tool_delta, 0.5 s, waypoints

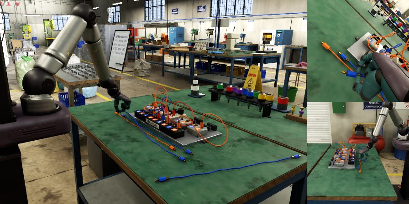R -181 457 1381, -3 100 4, 70 0 72, 0, tips 17 37 106, 22 54 108, 7 45 63, -10 43 56, -22 42 52. Base. Camera 510, 0 27 96, 100 0 0

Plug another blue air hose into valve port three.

R482514461496460468500t502511494i499490494m500500500r500500500l500500500 B500500500
